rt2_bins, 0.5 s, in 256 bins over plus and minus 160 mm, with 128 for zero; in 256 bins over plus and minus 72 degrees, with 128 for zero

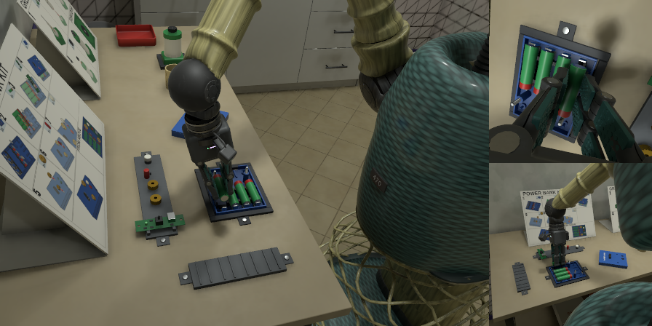R 561 -35 54, -24 0 -97, 97 0 -24, 17. Camera 743 566 609, -28 -73 -62, -95 29 9

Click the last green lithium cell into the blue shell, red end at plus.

0 128 128 120 128 128 128 254
